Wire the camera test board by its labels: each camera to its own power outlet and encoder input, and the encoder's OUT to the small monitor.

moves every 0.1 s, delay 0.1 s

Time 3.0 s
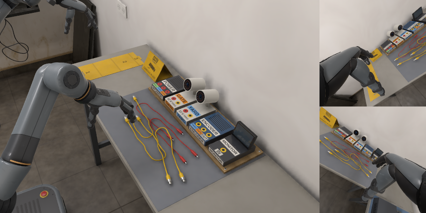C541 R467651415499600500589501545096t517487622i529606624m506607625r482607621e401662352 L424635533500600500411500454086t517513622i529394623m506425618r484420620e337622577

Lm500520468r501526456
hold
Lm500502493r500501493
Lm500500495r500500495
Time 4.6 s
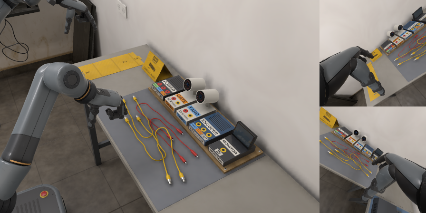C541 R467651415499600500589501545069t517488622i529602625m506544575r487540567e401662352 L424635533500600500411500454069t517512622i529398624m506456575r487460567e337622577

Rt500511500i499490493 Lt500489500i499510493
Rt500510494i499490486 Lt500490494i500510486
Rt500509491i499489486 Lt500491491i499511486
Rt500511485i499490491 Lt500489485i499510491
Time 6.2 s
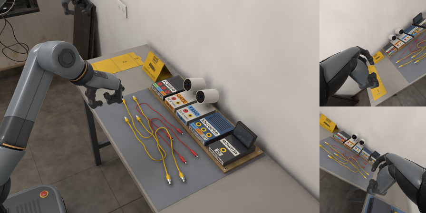C541 R467636415499600500589501545014t517524607i526565609m506544575r487540567e402648352 L424620533500600500411500454014t517476607i526435609m506456575r487460567e338609577

R500480500t500500501m500500502r500500501e500480500 L500481500t500500501m500500502r500500501e500480500
R500481500m500500502e500481500 L499481500e500480500
R500482500e499482500 L500482500e499481501
R499489500e498487500 L500489500e499485501
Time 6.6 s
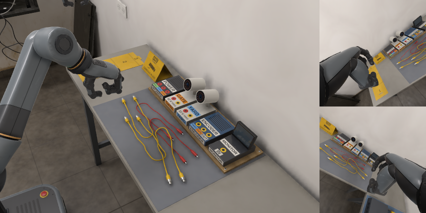C541 R467627415499600500589501545012t517527608i526566609m506544575r487540567e402639352 L424611533500600500411500454012t517473607i526434609m506456575r487460566e338600577

hold
R500500500
hold
hold
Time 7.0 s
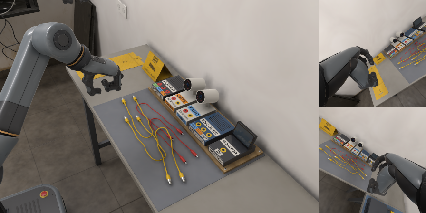C541 R467625415499600500589501545012t517527608i526566609m506544575r487540567e401636352 L424609533500600500411500454012t517473607i526434609m506456575r487460566e337596577

hold
hold
L502500501500500499500
L506502503499499497500
L511504507499499495500
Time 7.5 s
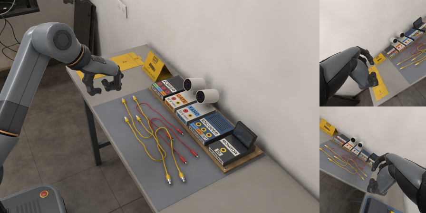C541 R467625415499600500589501545012t517527608i526566609m506544575r487540567e401636352 L424609534501600500411501454012t517473607i526434609m506456575r487460566e337596577

L515506510499499492500e499513505
L519507513499498490500e499519507
L521510516498498488500e497522507
L523511518499498486500e495523507
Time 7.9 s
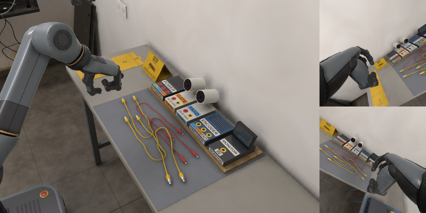C541 R467625415499600500589501545012t517527608i526566609m506544575r487540567e401636352 L432612538513599499413511452012t517473607i526434609m506456575r487460566e337601579

L523511520500498484500e494527507
L522512521500499482500e491530507
L520514522501500481500e487532507
L517515522503501481500e484533507
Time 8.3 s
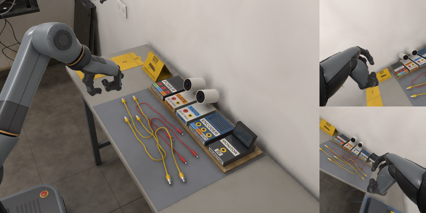C541 R467625415499600500589501545012t517527608i526566609m506544575r487540567e401636352 L442617547536593500419531450012t517473607i526434609m506456575r487460566e334612582

L511517522505501482500e482533505
L505521522507502484500e477533504
L498526524508502487500e472529503
L490533527509500491500e466525502
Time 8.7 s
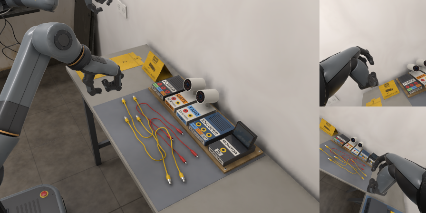C541 R467625415499600500589501545012t517527608i526566609m506544575r487540567e401636352 L447624557558582506428554456012t517473607i526434609m506456575r487460566e326626584

L482538530510499495500e464521500
L478540529510500499500e461515499
L476542525511501501500e462512497
L475542518512502502500e464508496
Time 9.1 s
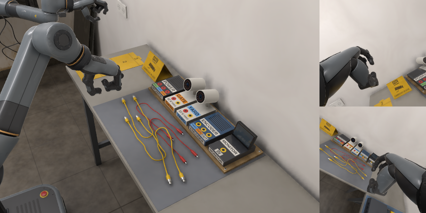C541 R467625415499600500589501545012t517527608i526566609m506544575r487540567e401636352 L440638568562577516431563464012t517473607i526434609m506456575r487460566e311635584

L474541513512503504500e467504495
R500500500 L473540510511503506500
L472539510510503507500
L472537509509503508500
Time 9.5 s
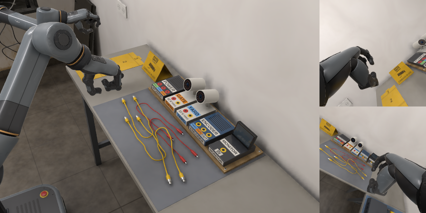C541 R467625415499600500589501545012t517527608i526566609m506544575r487540567e401636352 L427658575557577529426563479012t517473607i526434609m506456575r487460566e296637582

L473534508508503508500
L474530506507502508500
L477527505506502508500
L481521503505502507500
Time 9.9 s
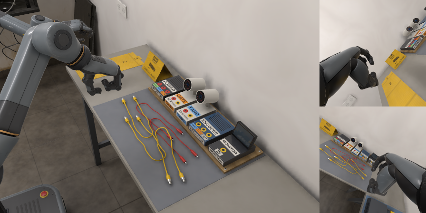C541 R467625415499600500589501545012t517527608i526566609m506544575r487540567e401636352 L416672578549579535418556489012t517473607i526434609m506456575r487460566e287633579

L485517502504502506500
L490512501503501504500
L494507500501501502500
hold
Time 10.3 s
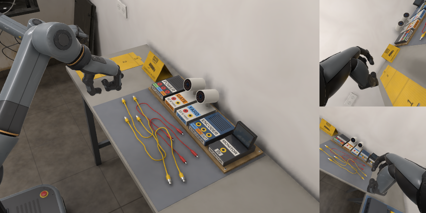C541 R467625415499600500589501545012t517527608i526566609m506544575r487540567e401636352 L410679579545581539414550494012t517473607i526434609m506456575r487460566e283629578

hold
hold
hold
R503502502500500499500
R507506507500499498500
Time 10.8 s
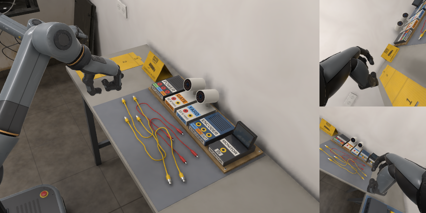C541 R467625415499600500589501545012t517527608i526566609m506544575r487540567e401636352 L410679578544581538414550495012t517473607i526434609m506456575r487460566e283629578

R512511512500499496500
R517515517500498494500
R520521522500496493500
R522526526500495492500e501499500
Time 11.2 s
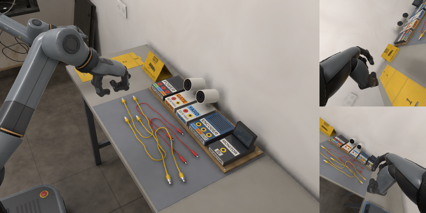C541 R473630421506600500588495547012t517527608i526566609m506544575r487540567e402636352 L410679578544581538414550494012t517473607i526434609m506456575r487460566e283629578

R522532529500493490500e499498499
R520537533500491488500e499499499
R515542536500488487500e499502500
R510546536500487487500e499502500
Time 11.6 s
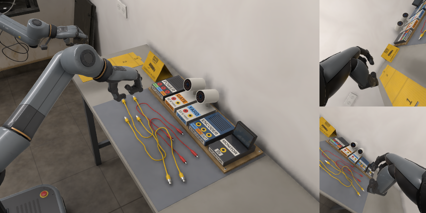C541 R481642432518598500582485555012t517527608i526566609m506544575r487540567e402635352 L410679579544581538414550494012t517473607i526434609m506456575r487460566e283629578

R506545531500490487500e498500499
R504538520500495487500e497498498
R503527510501500488500e496496497
R501520505502503489500e496496497
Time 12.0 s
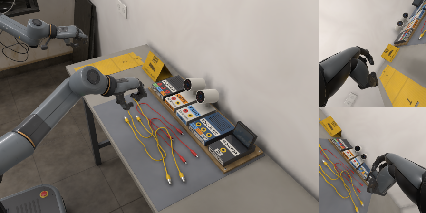C541 R485660445536593503570471565012t517527608i526566609m506544575r487540567e402634352 L410679579544581538414550494012t517473607i526434609m506456575r487460566e283629578

R498516504502503490500e497494497
R494515505502501490500e497493497
R491515507502499492500e497496498
R487516508502497494500e497495498
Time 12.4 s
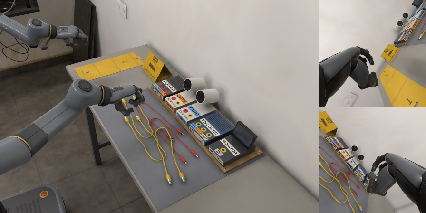C541 R485668447551586504566457562012t517527608i526566609m506544575r487540567e401632351 L410679579544581538414550494012t517473607i526434609m506456575r487460566e283629578

R485517508502495495500e497495498
R484517507501495496500e498494498
R485514507501495497500e499495499
R486513506501495499500e499496499
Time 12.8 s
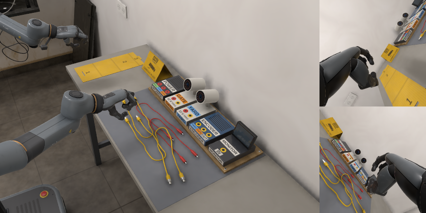C541 R478675451557582510559451564012t517527608i526566609m506544575r487540567e400630350 L410679578544581538414550494012t517473607i526434609m506456575r487460566e283629578

R489510504501496500500e498498499
R492507502e500498500
R496503501500499500500
hold
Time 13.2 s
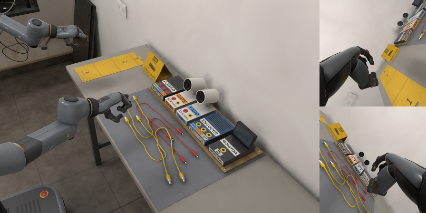C541 R474679452557581513556450566012t517527608i526566609m506544575r487540567e399629350 L410679578544581538414550494012t517473607i526434609m506456575r487460566e283629578

hold
R500500500
hold
B500500498
B500500492
B500500482
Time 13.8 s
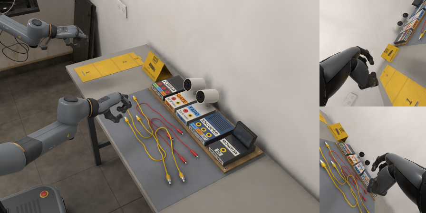C541 R474679452557581513555450567012t517527608i526566609m506544575r487540567e399629350 L410679578544581538414550495012t517473607i526434609m506456575r487460566e283629578

L500500500 B500500469
R500500498 L501500499 B500500458
B500500449
B500500441
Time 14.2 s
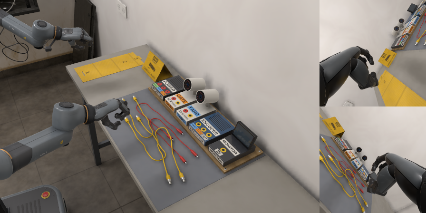C541 R473678440558581508561450562012t517527608i526566609m506544575r487540567e391628344 L419679571547581534413550501012t517473607i526434609m506456575r487460566e293629581

R500500499 L500499499 B500500435
B500500429
L500500499 B500500424
B500500420
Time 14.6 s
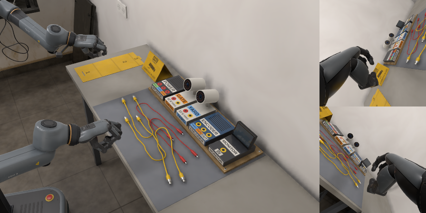C541 R468679412558581498571450550012t517527608i526566609m506544575r487540567e369628333 L440679550553581525415550517012t517473607i526434609m506456575r487460566e317629584

R499500499 B500500418
B500500417
B500500419
B500500422
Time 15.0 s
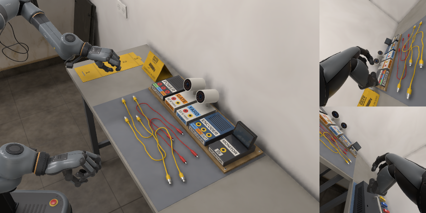C541 R454679377556581484581450531012t517527608i526566609m506544575r487540567e338628325 L459679519557581512422550537012t517473607i526434609m506456575r487460566e348629581

B500500427
B500500433
B500500441
R501499501 B500500449
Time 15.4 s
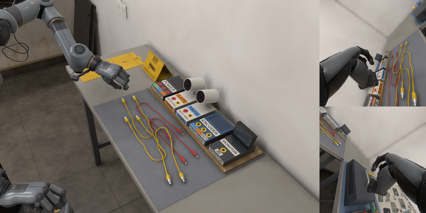C541 R434679350551581472586450513012t517527608i526566609m506544575r487540567e310628324 L470679487558581499432550553012t517473607i526434609m506456575r487460566e375629571

L500500501 B500500458
B500500469
B500500479
R501500501 L500500502 B500500490
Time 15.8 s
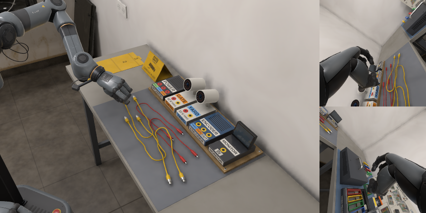C541 R420679336547581466587450502012t517527608i526566609m506544575r487540567e293628326 L473679467558581491439550562012t517473607i526434609m506456575r487460566e390629563

B504500498
B513500501
B525500501
B536500500
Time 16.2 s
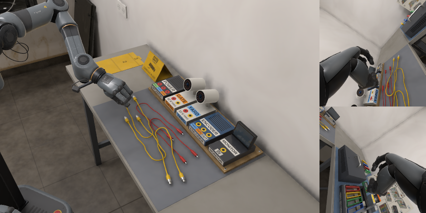C541 R418678334547581465587450500012t517527608i526566609m506544575r487540567e293629326 L474679465558581490441550563012t517473607i526434609m506456575r487460566e394629561

R505503498 B546500500
B554500500
B560500500
B565500499
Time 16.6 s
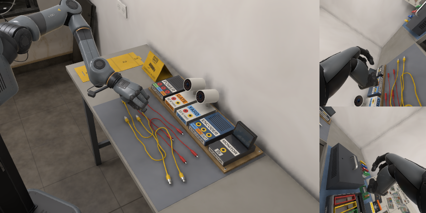C541 R437678327547581465587450500012t517527608i526566609m506544575r487540567e310629318 L493679457558581490440550563012t517473607i526434609m506456575r487460566e411629554

B567500499
B566500499
B563500500
B558500500
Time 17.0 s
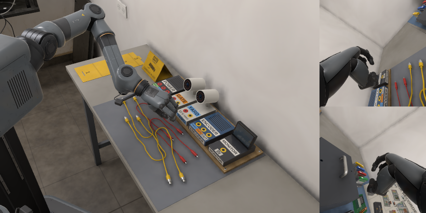C541 R463679315546581465587450500012t517527608i526566609m506544575r487540567e336629307 L519679445558581490440550563012t517473607i526434609m506456575r487460566e437629543

B551500500
B543500500
B533500500
B521500500
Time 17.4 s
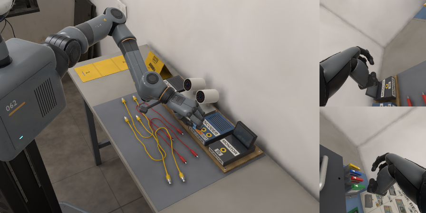C541 R484679306546581465587451500012t517527608i526566609m506544575r487540567e356629299 L540679436557581490440550563012t517473607i526434609m506456575r487460566e458629534

hold
B501500505
B499500516
B500500531
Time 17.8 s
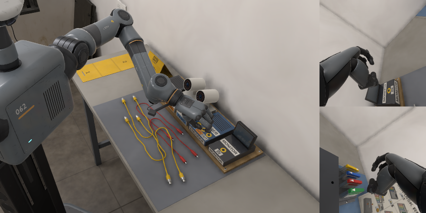C541 R489679304546581465587451500012t517527608i526566609m506544575r487540567e362629296 L544679435557581490440550563012t517473607i526434609m506456575r487460566e462629532

L502501501 B500500545
R504501501 L503502502 B500500555
B500500563
B500500570
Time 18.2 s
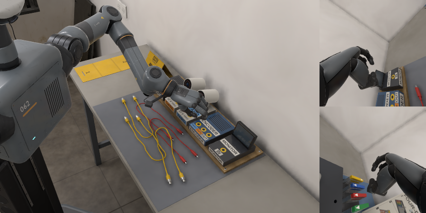C541 R499679314550581469586450508012t517527608i526566609m506544575r487540567e377629294 L542679449558581496435550557012t517473607i526434609m506456575r487460566e449629540

R499499501500499500500 L498499501 B500500575
B500500578
B500500578
B500500576
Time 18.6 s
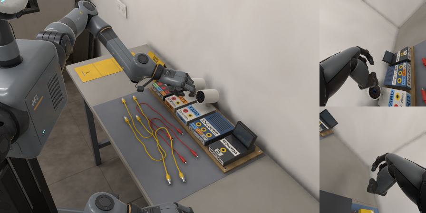C541 R522678344556581483582450529012t517527608i526566609m506544575r487540567e405629294 L531679485558581510423550540012t517473607i526434609m506456575r487460566e422628550

B500500573
L499499500 B500500566
B500500558
R499500499 B500500547
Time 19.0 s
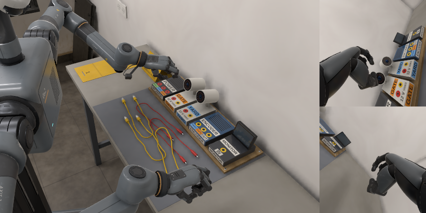C541 R536678374558581495574451546012t517527608i526566609m506544575r487540567e433629300 L515679514554581522416550522012t517473607i526434609m506456575r487460566e394628553

L501500499 B500500536
B500500523
R500500498 B500500511
R500500498500501500500 L501499498
